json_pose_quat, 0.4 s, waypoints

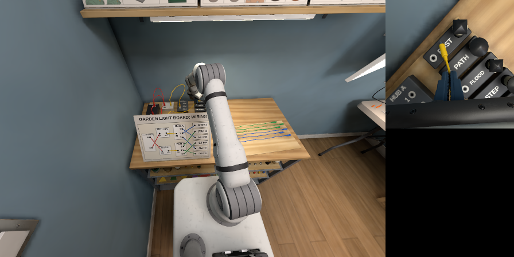R 766 57 85, 19 -18 -97, -67 -74 0, 3. Base. Camera -3 145 772, 59 -4 -80, -7 -100 0
{"arm": {"position": [0.766, 0.057, 0.085], "rotation": [0.047, 0.924, -0.358, 0.122], "gripper": 0.003}, "base": [0.000, 0.000, 0.000]}

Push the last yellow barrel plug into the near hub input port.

{"arm": {"position": [0.756, 0.068, 0.059], "rotation": [0.046, 0.924, -0.360, 0.123], "gripper": 0.019}}
